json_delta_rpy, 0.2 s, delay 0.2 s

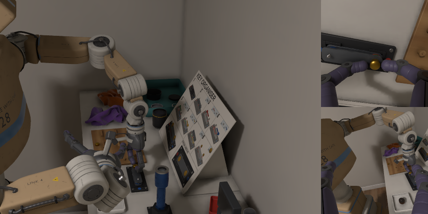R 384 -162 1131, -29 95 -7, 91 26 -33, 126, tips 0 -74 146, 0 74 147. L 450 152 844, 0 1 -100, -46 89 1, 20, tips 0 19 130, 0 -18 130. Base. Camera 587 -1134 1716, -4 90 -44, 100 6 3

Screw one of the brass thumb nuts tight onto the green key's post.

{"left": {"position": {"x": 0.1, "y": 0.9, "z": 0.4}, "rotation": {"roll": 0.3, "pitch": 0.0, "yaw": 24.5}}}
